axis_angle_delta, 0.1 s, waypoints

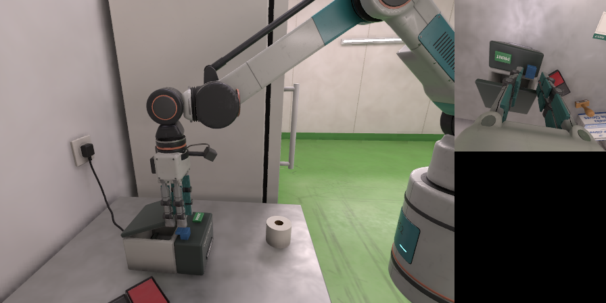R 723 276 164, -2 0 -100, -15 99 0, 38. Camera 471 718 479, 27 -91 -32, -96 -28 -2

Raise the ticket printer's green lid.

position: -0.1 0.0 0.9; rotation: -0.07 -1.00 0.07 0.7; gripper: 3.8
